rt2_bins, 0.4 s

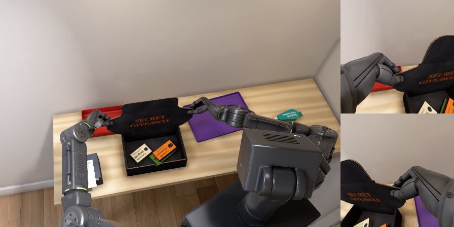R 534 -203 994, 41 75 -52, 88 -48 0, 1, tips 13 30 104, 18 42 106, 3 43 106, -11 44 102, -24 43 92. L 649 96 994, -15 -68 -72, -97 22 0, 0, tips 12 -32 105, 17 -42 106, 3 -44 105, -11 -45 103, -23 -41 92. Base. Camera -7 291 2054, 45 -33 -83, -54 -84 4

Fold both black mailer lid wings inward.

0 125 130 128 128 128 109 255 129 137 124 128 123 126 129 125 126 129 127 127 128 128 128 125 129 128 130 129 147 255 128 130 129 128 128 128 128 128 128 129 129 127 128 128 128 128 128 128
